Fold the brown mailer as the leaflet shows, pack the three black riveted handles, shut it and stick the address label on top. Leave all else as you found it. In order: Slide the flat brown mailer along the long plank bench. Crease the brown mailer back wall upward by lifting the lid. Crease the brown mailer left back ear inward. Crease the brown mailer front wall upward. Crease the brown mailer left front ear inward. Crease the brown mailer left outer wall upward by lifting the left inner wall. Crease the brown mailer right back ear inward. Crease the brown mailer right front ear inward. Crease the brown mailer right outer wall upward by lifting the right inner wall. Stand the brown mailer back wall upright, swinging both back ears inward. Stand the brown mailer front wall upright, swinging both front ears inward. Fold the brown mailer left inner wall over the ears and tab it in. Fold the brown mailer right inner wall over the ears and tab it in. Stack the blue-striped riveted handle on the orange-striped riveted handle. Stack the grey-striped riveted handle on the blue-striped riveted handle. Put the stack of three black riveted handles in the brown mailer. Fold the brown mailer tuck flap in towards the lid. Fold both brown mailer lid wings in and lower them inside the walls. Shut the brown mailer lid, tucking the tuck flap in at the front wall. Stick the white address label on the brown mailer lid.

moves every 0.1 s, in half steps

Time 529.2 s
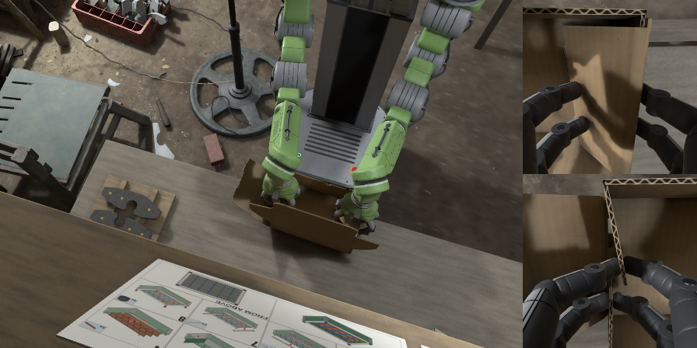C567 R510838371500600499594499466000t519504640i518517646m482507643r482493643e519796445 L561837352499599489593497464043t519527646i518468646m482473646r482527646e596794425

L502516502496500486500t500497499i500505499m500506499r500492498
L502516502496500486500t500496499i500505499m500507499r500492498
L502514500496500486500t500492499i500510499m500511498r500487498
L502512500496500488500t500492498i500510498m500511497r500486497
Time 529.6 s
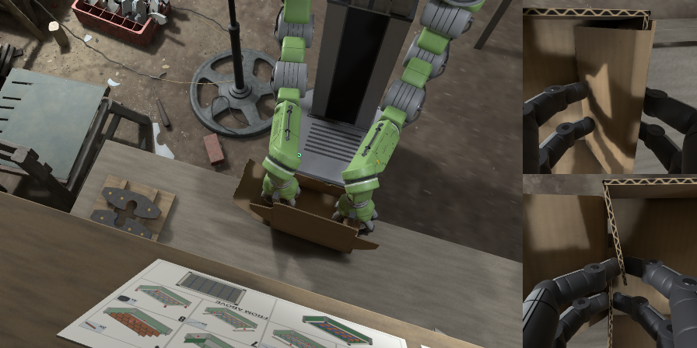C567 R510838371500600499594499466000t519504640i518517646m482507643r482493643e519796445 L562839352509598485592486464032t519523645i518474645m482479645r482523645e594795426

L500510500497500490500t500491498i500511498m500512497r500485497
L500508502497500492500t500492498i500509498m500511497r500485496
L500508502497500494500t500492498m500511497r500484495
L502510500499500496500t500492497i500508497m500512496r500483494
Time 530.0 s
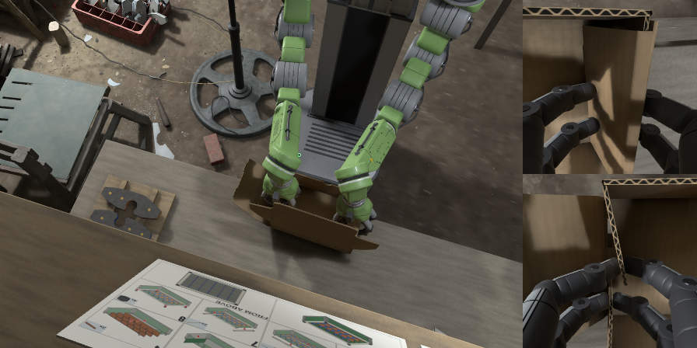C567 R510838371500600499594499466000t519504640i518517646m482507643r482493643e519796445 L563840352515597482591479465022t519519645i518480644m482483644r482520645e593796427

L504510499t500491497i500510497m500514495r500482493
L506510499t500490497i500511497m500515495r500481493
L508510499t500489496i500512496m500516494r500479492
L508510499t500489496i500514496m500517494r500479492
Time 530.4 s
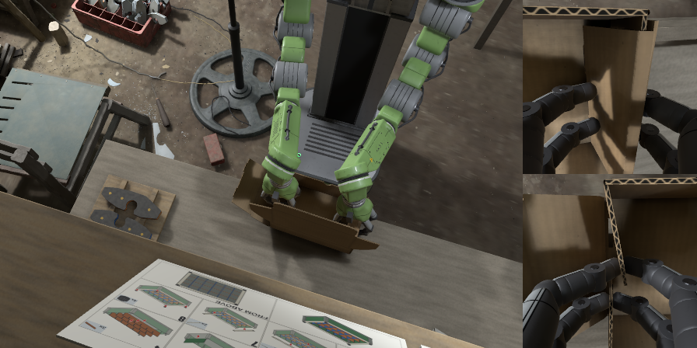C567 R510838371500600499594499466000t519504640i518517646m482507643r482493643e519796445 L563840351515597482591479465021t519517644i518480644m482483644r482518645e593796427

L508510499t500489496i500515495m500519493r500478491
Lt500489495i500516494m500520492r500478490
Lt500489495i500517493m500521491r500477489
Lt500489495m500520491
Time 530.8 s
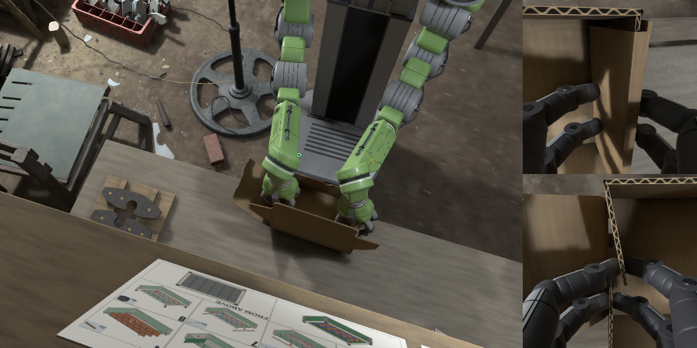C567 R510838371500600499594499466000t519504640i518517646m482507643r482493643e519796445 L564840351516597482591479465012t519513643i518486643m482488643r482514643e593797427

Li500513495m500518492r500479490
Lt500487496i500513496m500519492r500476490
Li500514495m500521491r500475489
Lt500486495i500515494m500522490r500474488
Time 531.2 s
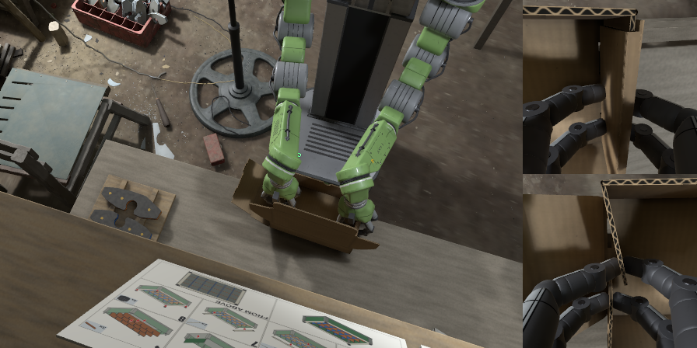C567 R510838371500600499594499466000t519504640i518517646m482507643r482493643e519796445 L564840351516597482591478465004t519510643i518490642m482491643r482511643e593797427

Lt500485493i500517492m500523488r500473486
L498506502t500485492i500518491m500524486r500472485
L498506502503502506500t500489494i500513494m500519490r500477488
L500506500505500509500t500493497i500507498m500513494r500483493
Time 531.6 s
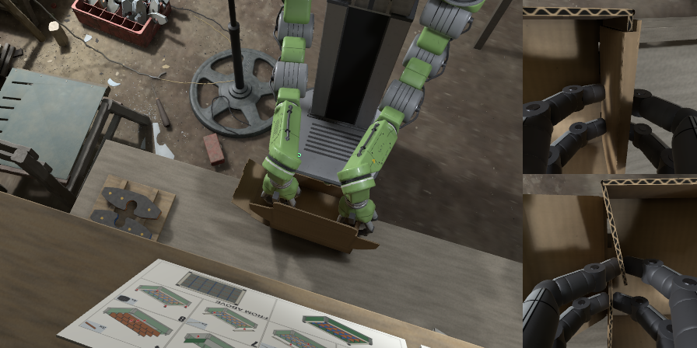C567 R510838371500600499594499466000t519504640i518517646m482507643r482493643e519796445 L565840351514597482591480464004t519510643i518490642m482491643r482511643e594797427

L500508500506500511500t500496498i500502499m500509496r500487495
L500508500506500511500t500498500i500499501m500506498r500490497
L502510502506500513500t499500500i500498501m500504499r500493498
L502510502506500511500t500501500i500497501m500503499r500494498
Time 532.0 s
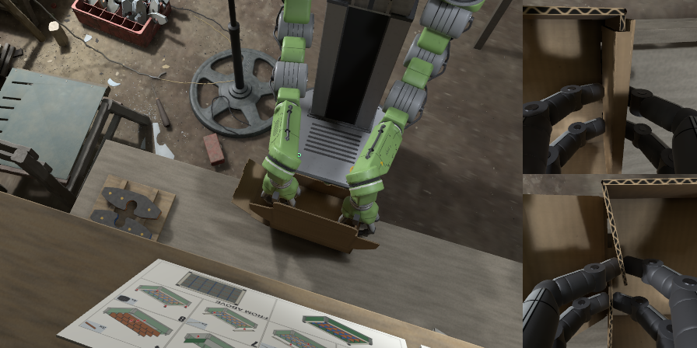C567 R510838371500600499594499466000t519504640i518517646m482507643r482493643e519796445 L565841351507599486593489464007t518511644i518487643m482490643r482511644e596796426

Lt500501500i500496501m500502499r500495498
Lt500501501i500498501m500502500r500496499
Lt500501501m500502500r500497499
Li500499500m500501500r500498500
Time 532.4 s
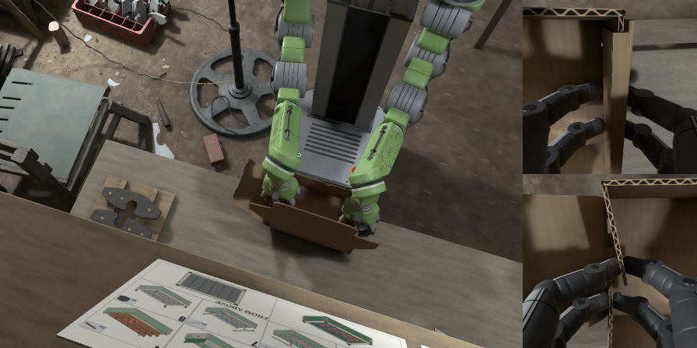C567 R510838371500600499594499466000t519504640i518517646m482507643r482493643e519796445 L565841351506599486593490464011t518512645i518485644m482489644r482511644e596797426

Rt499500500i500482494m500491496r500510496 L500504500503500504500t500499499i500502499m500503499r500495499
Rt499500500i500494499m500497499r500503499 L500504500504500512500t500494497i500509496m500511495r500488495
Rt500500499i500501500m500501500r500499500 L502504500507500517500t500490495i500514494m500515493r500483492
R500504502t501502498i500503500m500501500r500499500 L502502502506500513500m500515493
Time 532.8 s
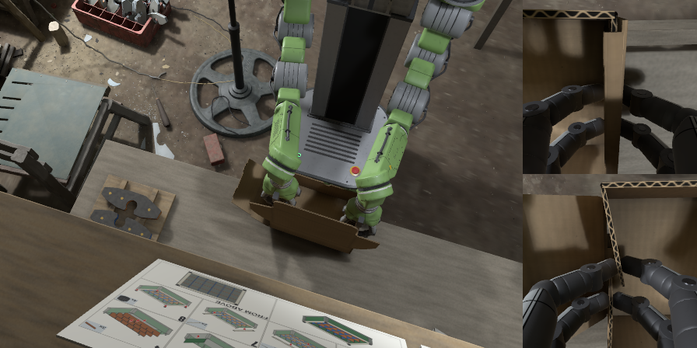C567 R510838371500600500594500466000t518502641i518518646m482509643r482492643e519796445 L565842351498599489593498464005t518510643i518489642m482490643r482510643e598797426

R498500502t501500499i500503500m500502500r500498500 Lt500490496i500512495m500518492r500481492
R498490502t501499500i500502500m500502500r500498500
R501478504498500500500t500491502i500505500m500507501r500493501
R501452504490500503500t500476504i500511500m500514502r500486502
